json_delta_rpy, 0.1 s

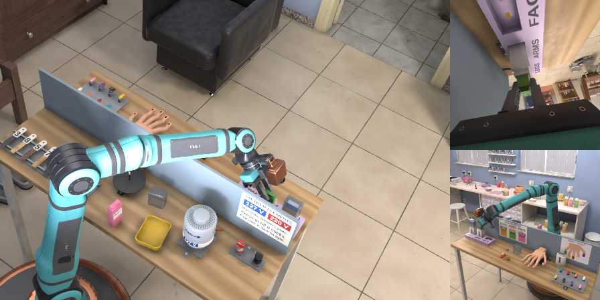R 625 -448 120, 0 -65 -76, 100 -1 1, 22. Base. Camera -483 -758 1583, 61 27 -75, 53 -84 13

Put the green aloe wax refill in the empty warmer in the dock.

{"arm": {"grip": 0.32}}
